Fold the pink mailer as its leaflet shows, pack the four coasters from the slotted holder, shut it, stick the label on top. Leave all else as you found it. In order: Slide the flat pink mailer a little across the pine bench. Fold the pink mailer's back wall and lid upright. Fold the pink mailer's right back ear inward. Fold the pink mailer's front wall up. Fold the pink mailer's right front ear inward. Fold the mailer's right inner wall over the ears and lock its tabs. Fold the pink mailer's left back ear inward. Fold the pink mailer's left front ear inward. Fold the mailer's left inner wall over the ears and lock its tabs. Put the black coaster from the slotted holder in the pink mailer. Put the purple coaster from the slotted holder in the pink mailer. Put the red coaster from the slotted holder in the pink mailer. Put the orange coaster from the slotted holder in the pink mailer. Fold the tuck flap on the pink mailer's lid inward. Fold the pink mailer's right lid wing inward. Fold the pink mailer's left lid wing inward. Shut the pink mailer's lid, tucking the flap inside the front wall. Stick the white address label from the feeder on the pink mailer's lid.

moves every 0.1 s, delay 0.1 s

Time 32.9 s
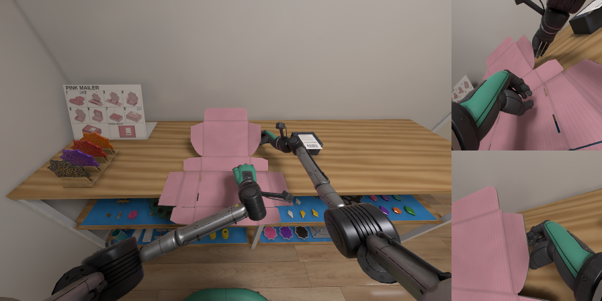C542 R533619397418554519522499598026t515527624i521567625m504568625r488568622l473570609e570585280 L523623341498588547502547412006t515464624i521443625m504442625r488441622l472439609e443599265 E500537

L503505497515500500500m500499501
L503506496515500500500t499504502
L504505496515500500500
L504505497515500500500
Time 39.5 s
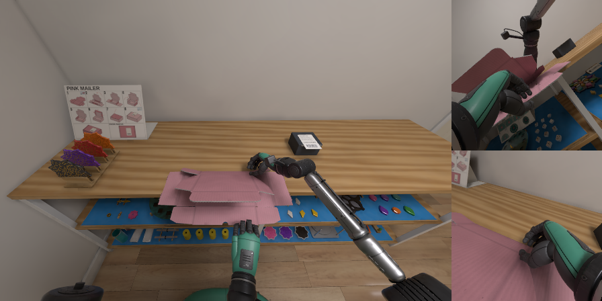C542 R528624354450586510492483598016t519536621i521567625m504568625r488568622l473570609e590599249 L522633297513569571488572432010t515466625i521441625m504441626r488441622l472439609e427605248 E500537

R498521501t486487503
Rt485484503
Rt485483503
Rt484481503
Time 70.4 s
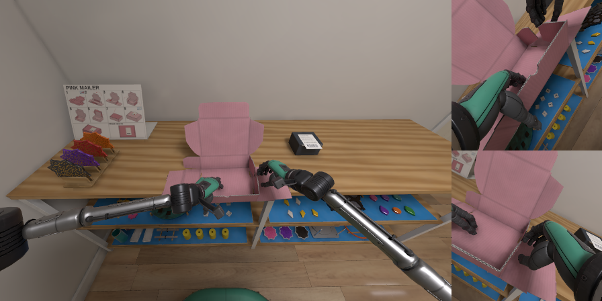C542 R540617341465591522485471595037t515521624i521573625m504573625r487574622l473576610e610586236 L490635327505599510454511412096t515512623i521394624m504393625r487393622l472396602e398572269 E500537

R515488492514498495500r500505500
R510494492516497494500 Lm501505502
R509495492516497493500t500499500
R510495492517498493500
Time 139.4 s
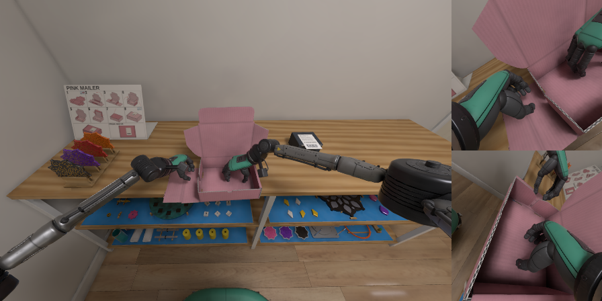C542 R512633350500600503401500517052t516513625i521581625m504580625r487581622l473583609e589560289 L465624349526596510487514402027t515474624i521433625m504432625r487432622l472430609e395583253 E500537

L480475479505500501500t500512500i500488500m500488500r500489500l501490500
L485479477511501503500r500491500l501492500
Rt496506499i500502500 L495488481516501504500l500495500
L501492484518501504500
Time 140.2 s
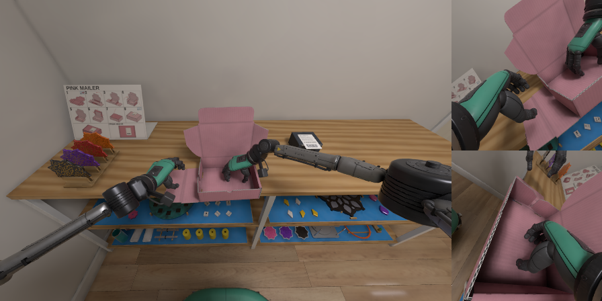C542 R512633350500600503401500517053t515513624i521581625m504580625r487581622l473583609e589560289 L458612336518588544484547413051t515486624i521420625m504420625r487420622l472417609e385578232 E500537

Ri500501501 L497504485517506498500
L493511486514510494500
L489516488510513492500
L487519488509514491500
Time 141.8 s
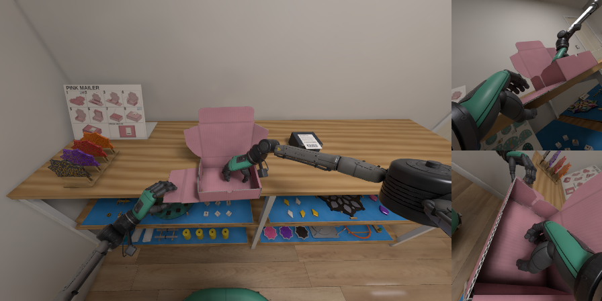C542 R512633350500600503401500517053t515513624i521581625m505580625r487581622l473583609e589560288 L447632332565545561478588458051t515486624i521420625m504420625r487420622l472417609e410600219 E500537

L505463503500500498500
Rt496507500i501501501 L509464504500500496500
Rm500501500 L513465504500500494500
L517468505500500492500
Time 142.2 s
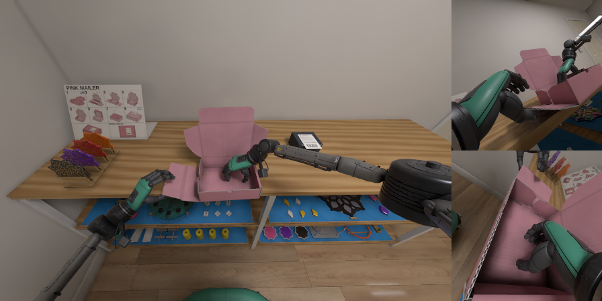C542 R512633350500600503401499517052t515513624i521580625m504580625r487581622l473583609e589561289 L450616333567543561482589458054t515489624i521420625m504420625r487420622l472417609e406597216 E500537

L521471505501500492500t500497500
Ri500501500 L526474506501500492500
Rt496508499 L530478506500500491500t501496500e517510502
L533483506500500491500e521512503
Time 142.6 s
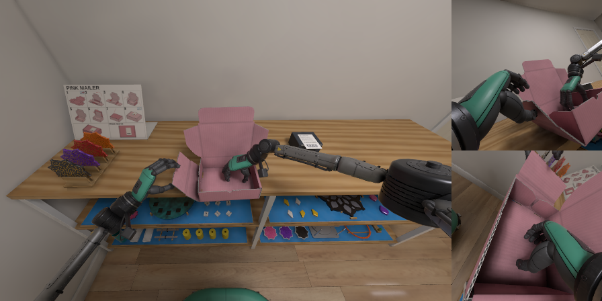C542 R512633350500600503401499517053t515513625i521580626m504581625r487581622l473583609e589560289 L460603334572534561492591459054t514489624i521420625m504420625r487420622l472417609e410600217 E500537

L532492506501500492500t501496500
Rm500499500 L520513506501500494500
L508532506500501497500t501497500
L502537507500505503500t501499500
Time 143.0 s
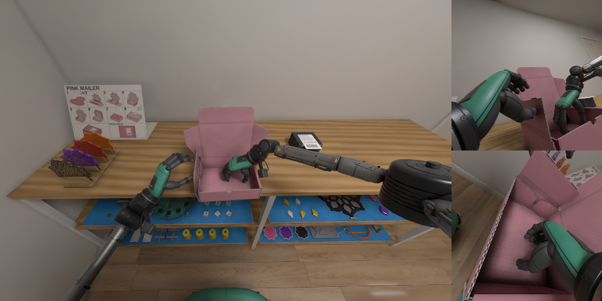C542 R512633350500600503401499517053t515513624i521581625m504581625r487581622l473583609e589561289 L470603336575526561502591460049t515484624i521420625m504420625r487420622l472417609e418604219 E500537

Ri501500500 L502531509500509508500t501501500
L504519509499509512500t501502500
L506509508498507515500t500503500
L506504507497506517500i501501500
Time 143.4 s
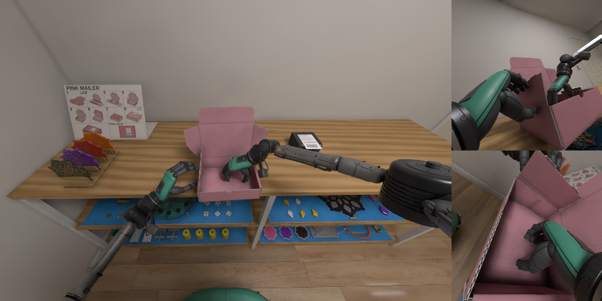C542 R512633350500600503401499517053t515513624i521581625m504580625r487581622l473583609e589561289 L472614338578533553489591460050t516484624i520419625m504420625r487420622l472417609e415603226 E500537

L506503507497506518500
L506503508497507517500
L506504508497507516500
Ri500500501 L506503508497508516500i500502500
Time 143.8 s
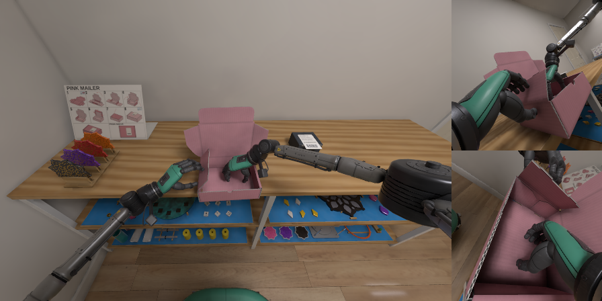C542 R512633351500600503401499517053t515513624i521581625m504580625r487581622l473583609e589561289 L475616340571555543460583460052t515486624i522419625m504420625r487420622l472417609e401594237 E500537

L506503508496508516500
L505503509496508516500
L504503509497509515500
Ri501500500 L503503510498512512500
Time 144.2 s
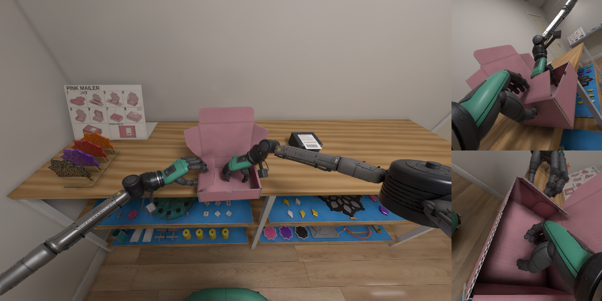C542 R512633350499600503401499517052t514513624i521580626m504580625r487581622l473583609e589561289 L477617342561572532438569463052t515486624i522420625m504420625r487420622l472417609e394584249 E500537

L502503510498515508500i499501500
L502503511497516506500
L502502511497516505500
L502502512498517504500
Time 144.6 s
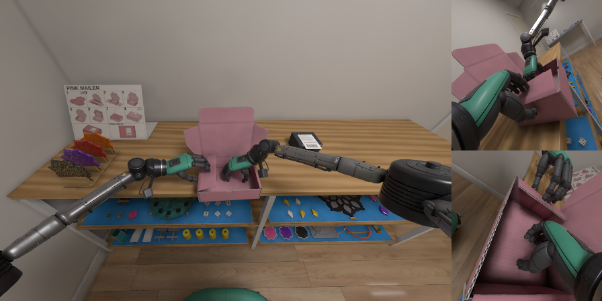C542 R512633350500600503401499517052t514514624i521580625m504580625r487581622l473583609e589561289 L478618345558580517423560478051t515486624i521420625m504420625r487420622l472417609e398581261 E500537

Rt497507500 L502502512499516503500
L501501508499510501500i500499500m499499500
Rt498507500
hold
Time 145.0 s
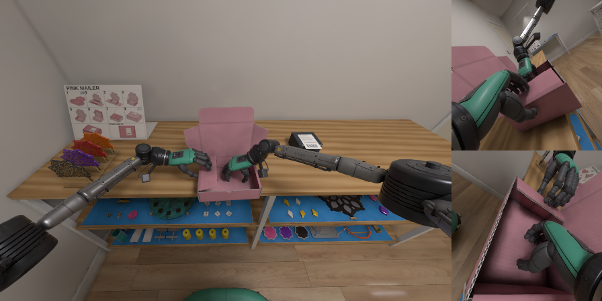C542 R512633350500600503401499517052t515514624i521580625m504580625r487581622l473583609e589561289 L479618347557582506419558492051t515486624i521420625m504420625r487420622l472417609e404580269 E500537

Lm500500501
hold
L500502502500500499500t500496500i500504500m500503501r500504500l500503500
L498504500500502496500t500495500i500505500m500505500r500505500l500504500
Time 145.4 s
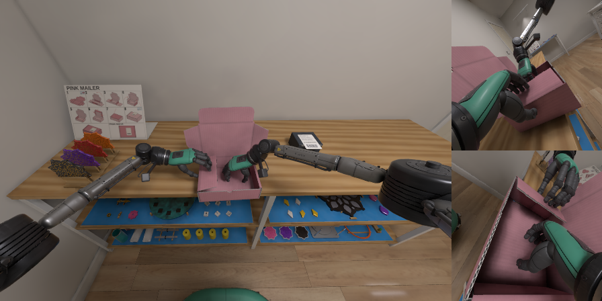C542 R512633350500600503401499517052t515514624i521580625m504580625r487581622l473583609e589561289 L479618347558582506419558492052t515486624i521420625m504420625r487420622l472417609e404580269 E500537

Ri500499500 L496506499500503496500r500505500l500504500
L498507500499502505500t499500500i501500500m500501500l500504500
L501506501499501513500t500492499i500504499m501503499
L501506502499500513500t501484497i500508499m501506499
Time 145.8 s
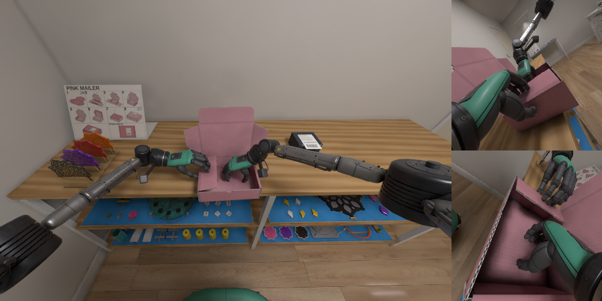C542 R512633350500600503401499517052t515514624i521580625m504580625r487581622l473583609e589561289 L478619347556583504417556494045t515482624i521424625m503421626r487425622l472423609e404579270 E500537

L501508502499500510500t502478495i500512498m501508498
Rt498506499m500501500 L502508503499500509500t501487497i500509499m500506499r500504500l500504500
Ri500499500 L504508504499500510500t500498500i500505500m500503500r500507500l500506500
L505508504500500511500t499504502i500501500m500500501
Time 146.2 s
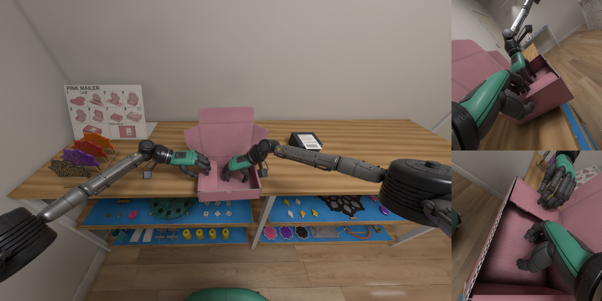C542 R512633351500600503401499517052t515513624i521580625m504580625r487581622l473583609e589561289 L478622347542591503410542494027t516470622i521429625m504427624r487427622l472425609e404576272 E500537

L505510504500500511500t499506502
Rt499507500 L504511505501500511500i500499500
L503511504502500511500t500503500
L503511503502499511500m500499500r500499500
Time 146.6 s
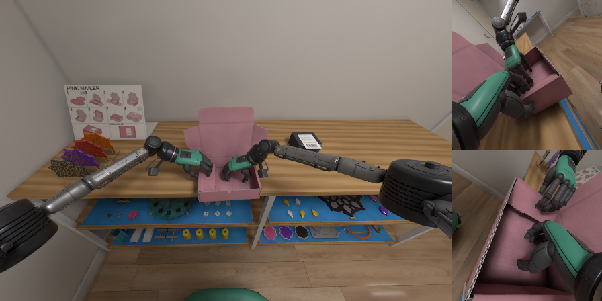C542 R512633350500600503401499517052t514514624i521581625m504581625r487581622l473583609e589561289 L479624348527596505404528494034t515476624i521428625m504427625r488431622l472429609e404573275 E500537

L502511504502499511500t500502500i499500500
Ri500499501 L502512505503499513500r500501500
Rt499506500 L502511505503499512500t500503500i500499500r500497500l500496500
L501508503502499507500i500499500r500494500l500494500
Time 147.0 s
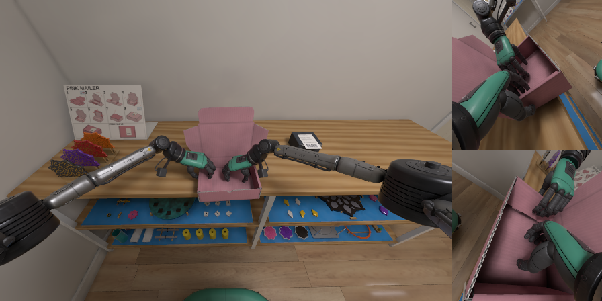C542 R512633350500600503401499516052t515514624i521580625m504581625r487581622l473583609e589561289 L479628349510599509401511494037t515478624i521427625m504426625r488430622l472429609e405571278 E500537

Rm500499500 Li500499501r500493500
L499502502r500496500
Lr500500499
L499503502500500502500t500496500i501500500r500504500l500503500
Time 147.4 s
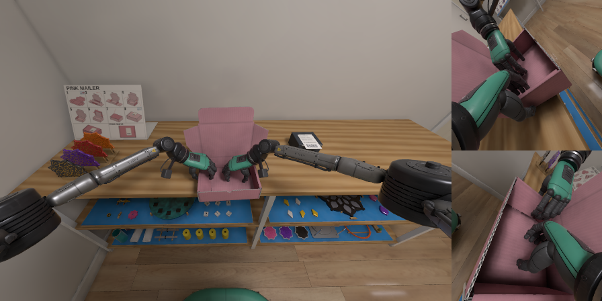C542 R512633350499600503401499516052t515513624i521580626m504580625r487581622l473583609e589561289 L479629349507599511401507493041t515480624i521425626m504425625r487424622l472424609e405571278 E500537

L498507503503500505500i500500499m499500500r500505500l500504500
Ri500499500 L497509503505500507500l500504500
Rt500506500 L496507503503499505500t500497500i500501500r500505500l500505500
L496504502501500501500t500497500i500499500r500499500l500505500
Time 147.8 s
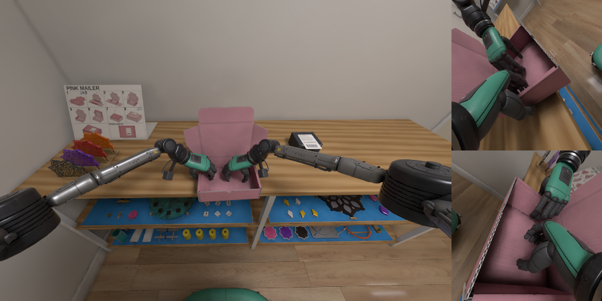C542 R512633350499600503401499516052t515513624i521580626m504580625r487581622l473583609e589561289 L478631350500599515400501493037t515477624i521424625m504425625r487428621l472428609e405570278 E500537

L495502502500501497500r500499500l500505500
L495501502500501494500t500497500l500506500
Ri500499500 L494500501500501491500m501500500l500506500
L493500501500501489500t500498500i500499500l501501500
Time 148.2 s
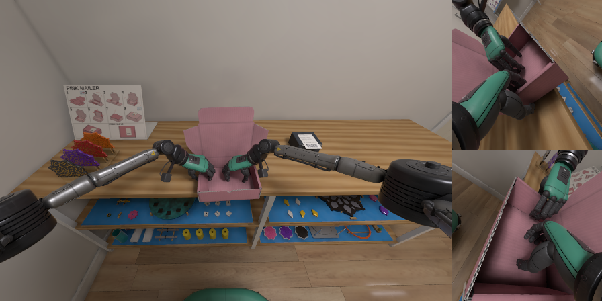C542 R512633350499600503401499516052t515513624i521580626m504580625r487581622l473583609e589561289 L477632349505599516400506494035t515474624i521423625m503424625r487427622l472433610e403572275 E500537

L493500501500501489500t500498500
Rt500505500 L494499502501501491500t500498500
L495499502t499498500r500501500
Lt499498500r500501500l500502499
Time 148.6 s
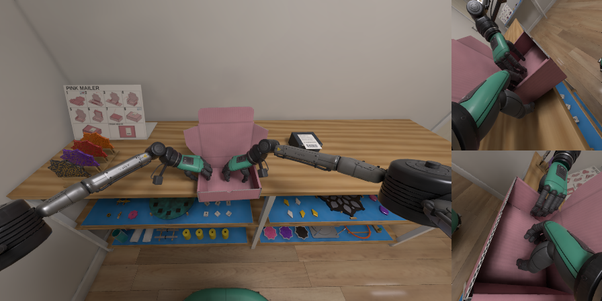C542 R512633350500600503401499516052t515514624i521580625m504580625r487581622l473583609e589561289 L475631349519597517402519497034t516471624i521422625m504424625r487426622l472430610e402574273 E500537

L498500502499499503500
L500501502499498508500t500498500
L501501503499497510500l501501500
L500502503499497509500t500498500
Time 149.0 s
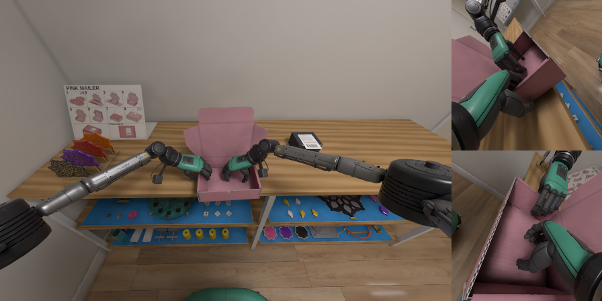C542 R512633350500600503401499516052t515514624i521580625m504580625r487581622l473583609e589561289 L475631349511598516401512496032t515469624i521422625m504423625r487425622l472430609e402572275 E500537

L500502503500498506500r500501500
Ri500499500 L499503502m499500500
Lt500499500
Lt500503500l500497500
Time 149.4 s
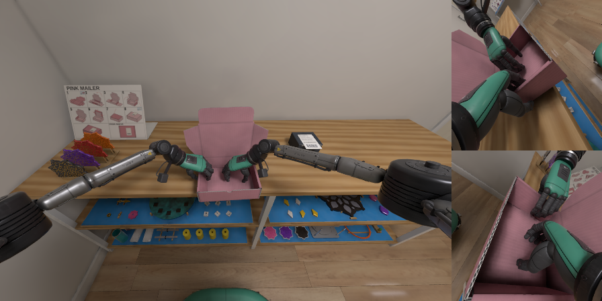C542 R512633350500600503401499516052t515514624i521580625m504580625r487581622l473583609e589561289 L475631349504599517400505494031t515468624i521421625m504423625r487425622l473430609e402571276 E500537

Rt501504501 Lt501494498i500505500m500503499l500496500
Lt502485495i499510499m500506499r500503499
Lt503475490i499515498m501509498r500505499l500499500
Rt501504500 Lt503477490i499516497m501509498l500501500
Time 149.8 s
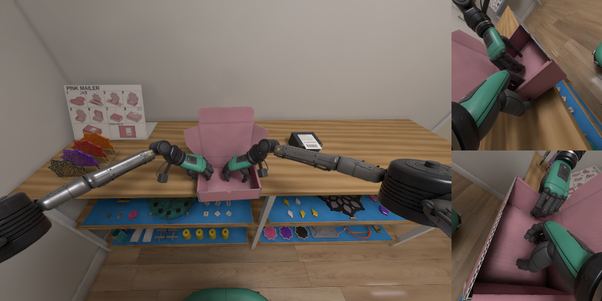C542 R512633350500600503401500516052t515514625i521580625m504580625r487581622l473583609e589560289 L475631349504599517400505494022t516460622i521424625m504424625r487426621l473426609e402571275 E500537

Li500516497m500509498l500501500
Li500516497r501505499
Li500517497m500510498l500501500
L500503502498499502500
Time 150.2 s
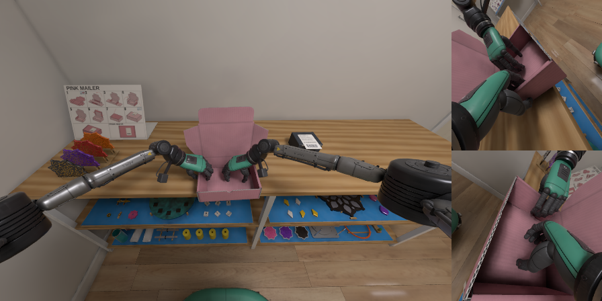C542 R512633350500600503401500516052t515514625i521580625m504580625r487581622l473583609e589560289 L475631349504599517400505494020t516460622i521425625m504425625r488426621l473427609e402571275 E500537

L500503503498499505500t502479490
L501504503498499507500
L501505502498499507500
L500506502498499503500
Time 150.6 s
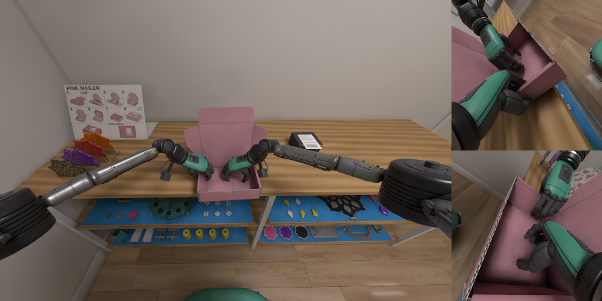C542 R512633351500600504401500516052t515514625i521580625m504580625r487581622l473583609e589561289 L476631350497599515400498493020t516461622i521426625m504426625r488428621l473428609e404569278 E500537

L498505502499499497500
Rt501503500 L497505502499499493500t502476489i499514497m500507499r500502500
L497504502500500491500
Rt501503499 L497504502500500491500
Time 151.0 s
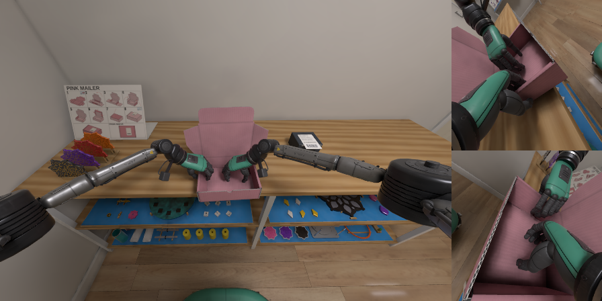C542 R512633351500600503401500516052t515513625i521580625m504580625r487581622l473583609e589561289 L476631349506599515400507493020t516460622i521426625m504426625r488427621l473428609e403571276 E500537

L497503502500499491500
L498502502500499494500t503479489i500515496m500509497r500504499l500501500
Rt501504500
Rm500501500
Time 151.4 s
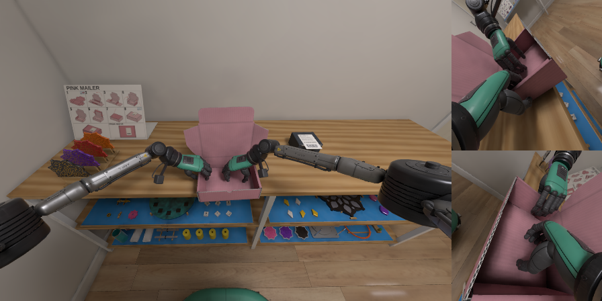C542 R512633350499600503401499516052t515513624i521580625m504580625r487581622l473583609e589561289 L475631349514598515401515492016t516458621i521427625m504426625r488427621l473428609e402573273 E500537

Lt503482491i499514497r500505499
Rt501505501
Ri499500500
Lt503481491m500508498r500504500l500501500
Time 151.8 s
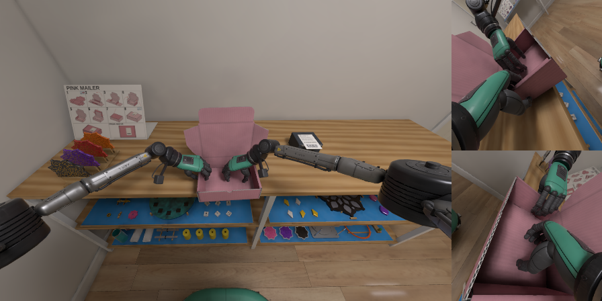C542 R512633350500600503401499516053t515513624i521580625m504581625r487581622l473583609e589561289 L475631349514598515401515492014t516457621i521429625m504428624r488428621l473428609e402573273 E500537

hold
Lt503480491i500513497
L501501502r500504499l499501500
hold
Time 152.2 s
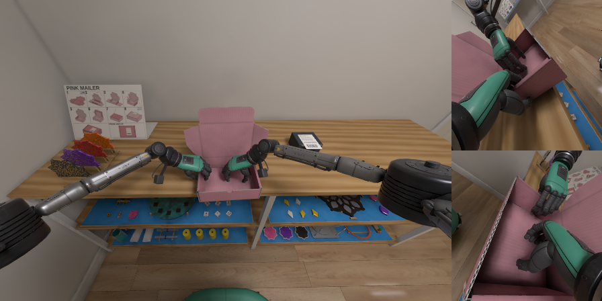C542 R512633350500600503401500516052t515513624i521580625m504581625r487581622l473583609e589561289 L475631349514598515401515492013t516457621i521430625m504429624r488429621l473429609e402573273 E500537

Ri500500501 Ll500501500
Rm500499500 Ll500502500
hold
hold
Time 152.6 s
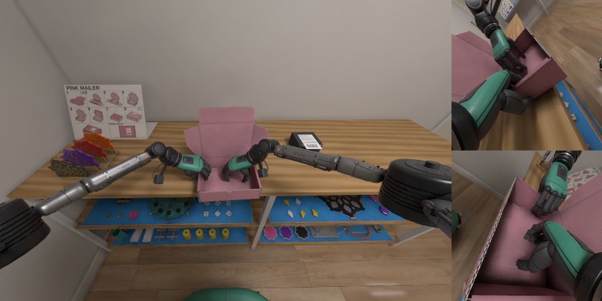C542 R512633350500600503401499516052t515513625i521580626m504580625r487581622l473583609e589561289 L475631349514598515401515492011t516457621i521431625m504430624r487430621l472430610e402573273 E500537

Ri500501500 Lr500503500
L502501502
Rm500501500 L504502502499500505500
L505503502499500511500r500504499
Rt502505500 L506504502498499514500
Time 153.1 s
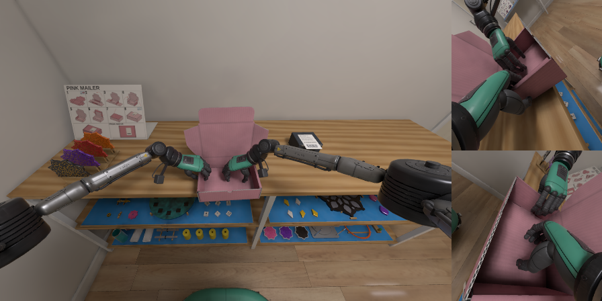C542 R512633351500600503401499516052t515513625i521580625m504580625r487581622l473583609e589561289 L475631350509599515401510493011t516457621i521431625m504431624r487431621l472431610e403571275 E500537

L506505502498499513500i499510497r500503500l500499500
Ri500501500 L504505502499500505500t503479490
L502504502500500496500t503478489m501503500
L501504502500500491500t502477489i500508498r500502500l500501500
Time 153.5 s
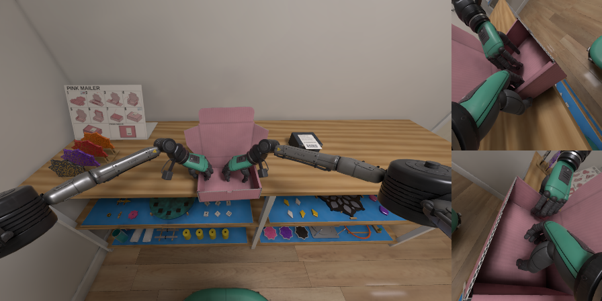C542 R512633351500600504401499516052t515513624i521580625m504581625r487581622l473583609e589561289 L476631350497599514400499492011t516459622i521432624m504432623r487432621l473430610e404570278 E500537

L500503502500500490500
L501503501500500491500m500503499r500503499
Ri500501501 L501502502500500491500m500504499l500499500
L502502502500500494500
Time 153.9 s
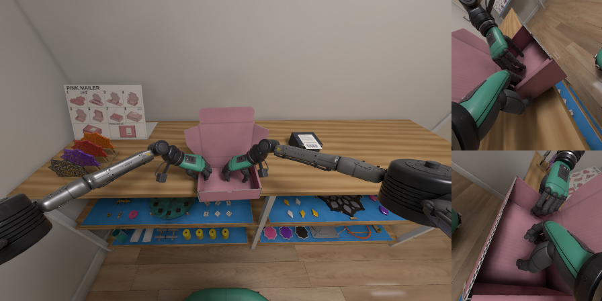C542 R512633351500600503401500516052t515513624i521580625m504581625r487581622l473583609e589561289 L475631349511598515401512492011t516457622i521432624m504431624r487431622l473431610e402572274 E500537

Lt503479490
Li499509498r501504499l500501500
Ri500502500
hold
L503502502499500505500
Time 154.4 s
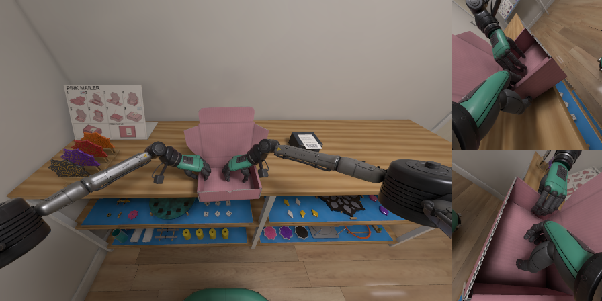C542 R512633351500600503401499516052t515513624i521580626m504581625r487581622l473583609e589561289 L475631350514598515401515492010t516456621i521432624m504431624r488431621l473430610e402573274 E500537

L503503502499500510500
L503504503499499512500t502481490
L503505503499499511500
L501505502499500504500t502480490
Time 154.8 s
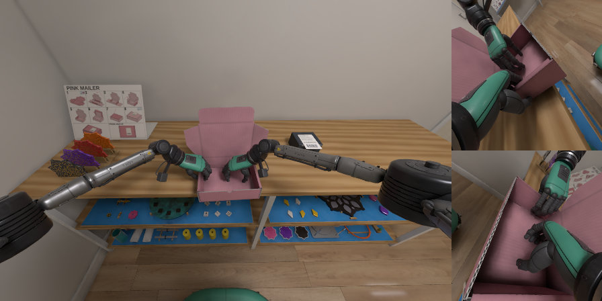C542 R512633351500600504401499516052t515514624i521581625m504581625r487581622l473583609e589561289 L475631350501599514400502492010t516456621i521432624m504432624r488432621l473431610e404570277 E500537

L499505502500500496500
L499504502500500492500t502478489i500510497m500505499l500502499
L499503502500500491500
L499503502500500491500i500511497
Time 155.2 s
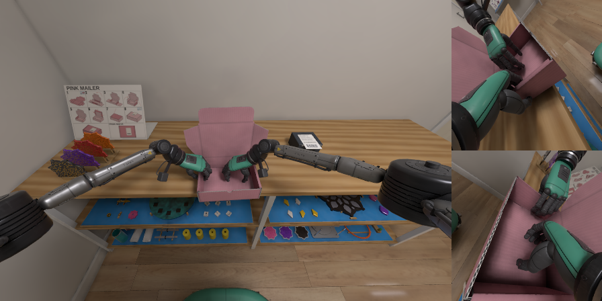C542 R512633351500600504401499516052t515514624i521581625m504581625r487581622l473583609e589561289 L475631350506599515401507493009t516456621i521433624m504432624r488432621l473432609e403571275 E500537

L499502502500500491500l500501500
Lt502480490r500504499
L502501502500499498500m500505499l500502500
Lr500504499l500503500
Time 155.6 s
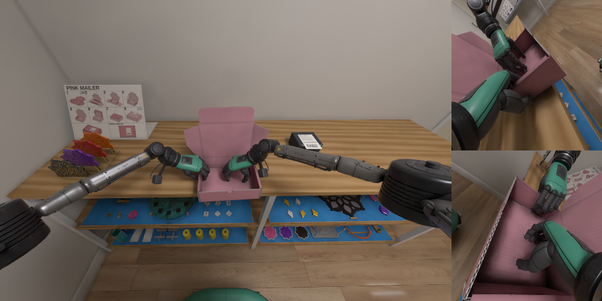C542 R512633350500600503401499516052t515513624i521580625m504581625r487581622l473583609e589561289 L474632350516598515402517493004t516453620i521435624m504434624r488433621l473431609e402573273 E500537

hold
L502500502501500500500t502484493i500507499m500503499
L502500502508500501500t501487495i500505499m500502499r500503499
L502500503515500502500t501490496i500503499
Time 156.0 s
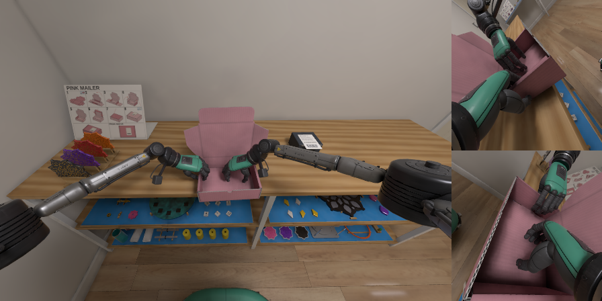C542 R512633351500600503401499516052t515513624i521580625m504581625r487581622l473583609e589561289 L474632350515598516402517493004t516454621i521435624m504434624r488433621l473432609e402573273 E500537

Ri499501500 L502499504518501503500t500491496i500502499m500501499r500502500l501502500
Rt501504499 L502499505519501503500t500492497i500501500
L502500505520500502500t499493497
Rt501504500 L502500504520500502500m500501500r500503499
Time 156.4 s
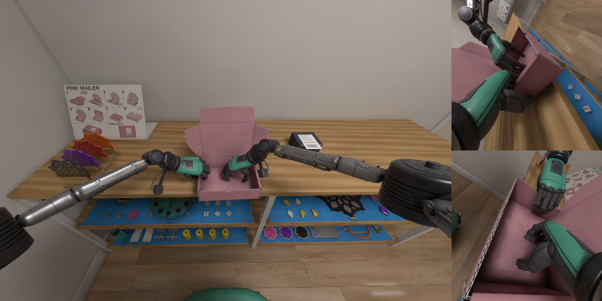C542 R512633351500600504401499516052t515513624i520580625m504581625r487581622l473583609e589561289 L474631351511590541401513498006t518455621i522434624m504433624r488433622l473432609e396573267 E500537

Ri501501501 L502501503520500502500t498493497
L502503504520500501500
Ri502501501 L501504503520501501500t497493498
L501504503519501501500t497494498
